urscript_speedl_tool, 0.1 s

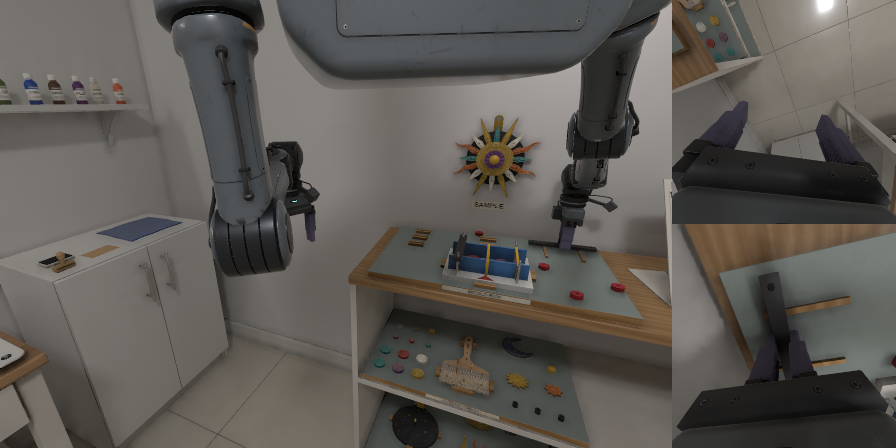R 688 417 929, 0 100 0, -43 0 -90, 19. L -121 307 759, 0 100 0, -82 0 -57, 94. Base. Camera 456, -1 33 94, 100 4 0

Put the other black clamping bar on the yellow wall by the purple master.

speedl(in_tool([-0.004, -0.001, -0.006, 0.00, 0.00, 0.00]), a=5) # right
rq_move(255) # right
speedl(in_tool([0.000, 0.000, 0.000, 0.00, 0.00, 0.00]), a=5) # left
rq_move(0) # left
set_base([0.000, 0.000, 0.00])
